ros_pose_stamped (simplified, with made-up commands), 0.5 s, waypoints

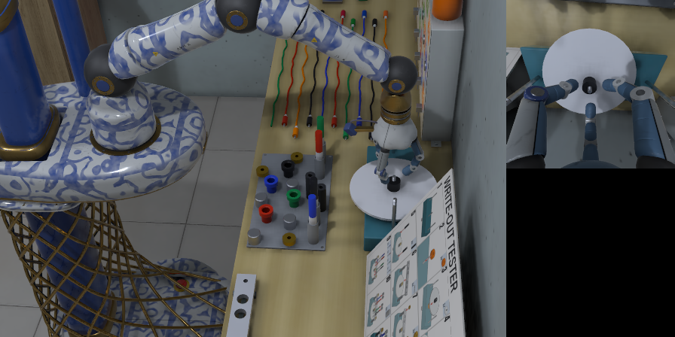R 647 -67 108, 0 1 -100, 49 87 0, 43, tips 0 -30 147, 25 14 147, -25 15 147. Base. Camera 544 -1331 1302, -11 72 -68, 99 8 -7
pose: {position: {x: 0.6467, y: -0.0667, z: 0.1077}, orientation: {x: -0.254, y: -0.967, z: -0.003, w: 0.003}}
gripper: {position: 0.0428}
thumb: {thumb_x: 0.0000, thumb_y: -0.0296, thumb_z: 0.1465}
index: {index_x: 0.0253, index_y: 0.0144, index_z: 0.1467}
middle: {middle_x: -0.0254, middle_y: 0.0148, middle_z: 0.1468}
base: {forward: 0.0000, left: 0.0000, turn_left: 0.000}

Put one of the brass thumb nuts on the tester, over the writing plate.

pose: {position: {x: 0.5096, y: 0.0258, z: 0.1857}, orientation: {x: -0.029, y: -1.000, z: -0.003, w: 0.000}}
gripper: {position: 0.0435}
thumb: {thumb_x: 0.0000, thumb_y: -0.0298, thumb_z: 0.1465}
index: {index_x: 0.0256, index_y: 0.0145, index_z: 0.1467}
middle: {middle_x: -0.0257, middle_y: 0.0148, middle_z: 0.1468}
base: {forward: 0.0001, left: 0.0000, turn_left: 0.000}
